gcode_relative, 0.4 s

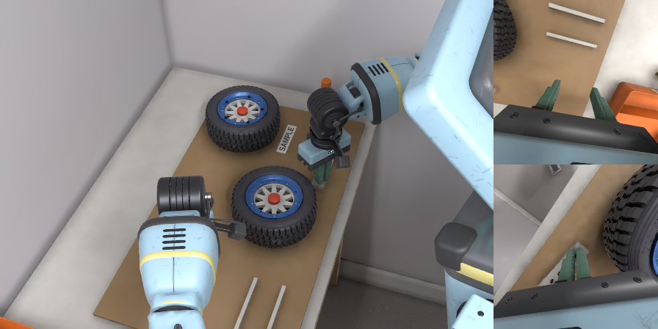R 511 -168 34, 0 1 -100, 30 95 1, 5. L 515 245 148, 0 0 -100, -33 94 1, 57. Base. Camera 43 627 1078, 45 -51 -74, -78 -63 -4

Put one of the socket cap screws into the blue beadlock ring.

T1 G91 G1 X0.5 Y1.2 Z32.9 A0.0 B0.0 C0.0 S0.0
